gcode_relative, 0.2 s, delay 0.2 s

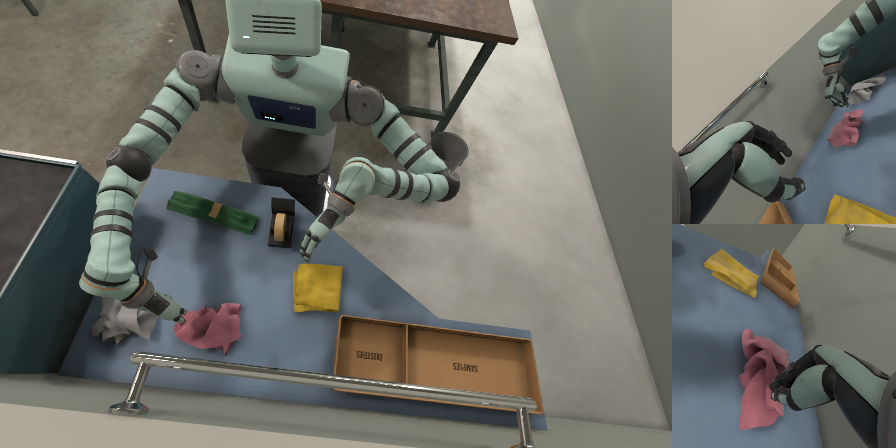R 719 -150 71, 0 0 -100, 46 89 0, 0, tips 12 36 104, 19 43 106, 3 41 105. L 553 141 202, 39 -18 -90, -82 38 -43, 29, tips 12 -18 104, 18 -60 105, 3 -60 105. Base. Camera 809 156 875, -44 5 -90, -12 99 11

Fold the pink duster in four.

T1 G91 G1 X1.4 Y-3.2 Z-3.5 A1.4 B-1.0 C-1.0 S1.3
T1 M100 (thumb) 0.7 -9.3 0.8
T1 M100 (index) 0.8 7.2 1.1
T1 M100 (middle) 0.0 7.2 1.3
